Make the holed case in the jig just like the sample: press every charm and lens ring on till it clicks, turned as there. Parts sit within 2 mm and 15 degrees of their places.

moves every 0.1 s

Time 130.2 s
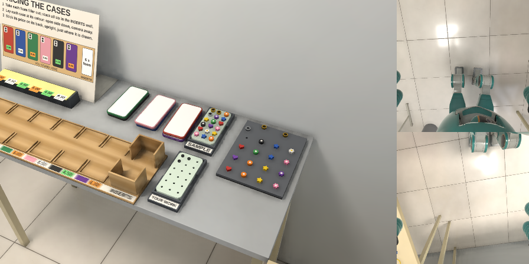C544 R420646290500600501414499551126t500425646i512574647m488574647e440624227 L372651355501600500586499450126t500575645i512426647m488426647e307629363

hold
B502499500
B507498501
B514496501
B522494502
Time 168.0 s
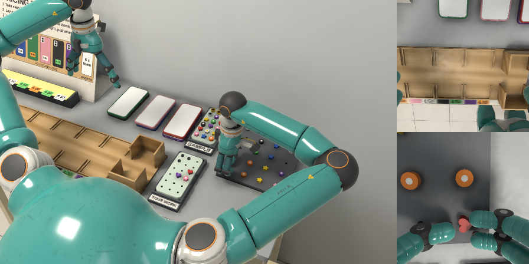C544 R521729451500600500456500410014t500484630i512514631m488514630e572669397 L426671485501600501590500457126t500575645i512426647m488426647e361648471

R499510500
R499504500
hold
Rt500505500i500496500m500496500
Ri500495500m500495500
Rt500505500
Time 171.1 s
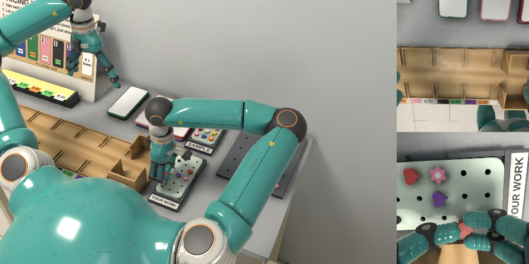C544 R476724440500600500458500409002t500489629i512509630m488508630e548662421 L426671485501600501590500457126t500575645i512426647m488426647e361648471

R500508500
R500506500
R500505500
R500503500
hold
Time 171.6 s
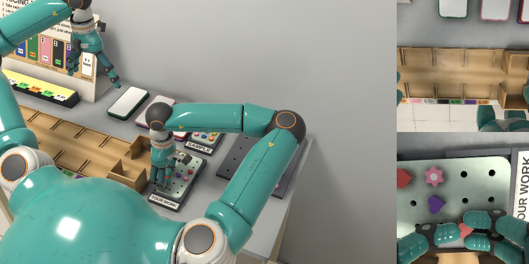C544 R476727440500600500458500409002t500489629i512509630m488508630e548663422 L426671485501600501590500457126t500575645i512426647m488426647e361648471

hold
R500502500
R500504500
hold
hold
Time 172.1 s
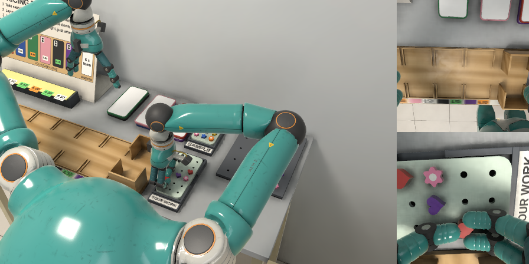C544 R476728440500600500458500409002t500489629i512508630m488508630e548664422 L426671485501600501590500457126t500575645i512426647m488426647e361648471

Rt500502500m500499500
Rt500501500i500499500
Rt500499500i500501500m500501500
Rt500498500i500502500m500502500
Rt500497500i500503500m500503500
R500502500t500498500
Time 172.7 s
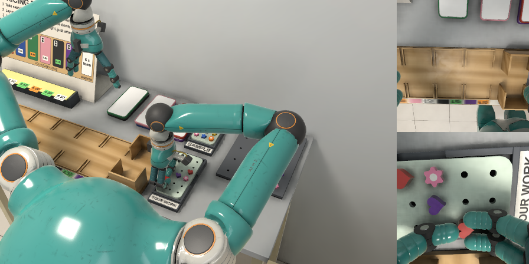C544 R476728440500600500458500409004t500488628i512509629m488509629e548664422 L426671485501600501590500457126t500575645i512426647m488426647e361648471

R500500500
R500493500i500502501m500502501
R499486499t500499501i500502501
R497489494496500502500t500500501m500502501
R496496489492500504500
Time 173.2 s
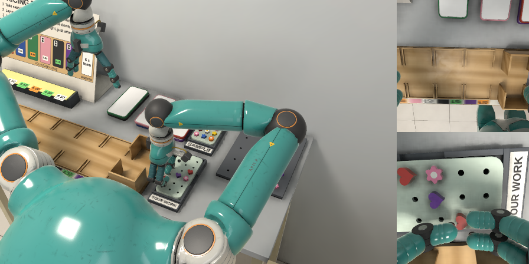C544 R475724438499600498458497409009t500486629i512512630m488511630e548662422 L426671485501600501590500457126t500575645i512426647m488426647e361648471

R497502492494500503500
R499505497
R500506499
R500505500i500501500
hold
